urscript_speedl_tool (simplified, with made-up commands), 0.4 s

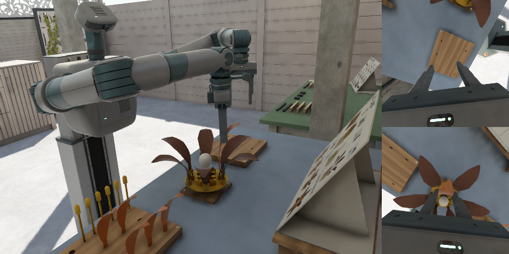R 90 370 900, 3 100 -1, -6 -1 -100, 45. L 193 332 1189, 0 100 0, -100 0 7, 73. Base. Camera 578, -2 34 94, 100 5 0

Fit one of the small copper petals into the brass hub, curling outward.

right: speedl(in_tool([-0.001, 0.004, 0.008, 0.00, 0.00, 0.00]), a=5)
right: rq_move(185)
left: speedl(in_tool([0.000, 0.000, 0.000, 0.00, 0.00, 0.00]), a=5)
left: rq_move(109)
set_base([0.000, 0.000, 0.000])
